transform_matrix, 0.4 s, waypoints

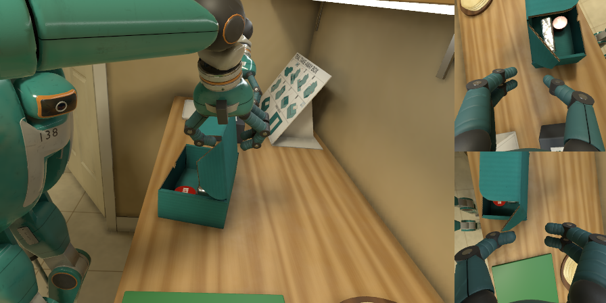R 530 -141 226, 16 42 -89, 99 -2 17, 42, tips 0 -30 129, 12 29 130, -12 29 130. L 558 187 184, 10 -58 -81, -94 22 -27, 42, tips 0 30 146, 12 -29 147, -12 -29 147. Base. Camera 516 -632 466, 2 89 -46, 99 3 11
right matrix: -0.052 0.985 0.163 0.530 0.907 -0.022 0.422 -0.141 0.419 0.170 -0.892 0.226; gripper: 0.042; thumb: 0.000 -0.030 0.129; index: 0.012 0.029 0.130; middle: -0.012 0.029 0.130
left matrix: -0.339 -0.936 0.096 0.558 -0.782 0.224 -0.582 0.187 0.523 -0.272 -0.807 0.184; gripper: 0.042; thumb: 0.000 0.030 0.146; index: 0.012 -0.029 0.147; middle: -0.012 -0.029 0.147
base: 0.000 0.000 0.000

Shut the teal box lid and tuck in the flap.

right matrix: -0.192 0.964 0.183 0.524 0.828 0.059 0.558 -0.138 0.527 0.259 -0.810 0.168; index: 0.012 0.030 0.130
left matrix: -0.351 -0.934 0.066 0.550 -0.776 0.251 -0.579 0.165 0.524 -0.255 -0.812 0.183
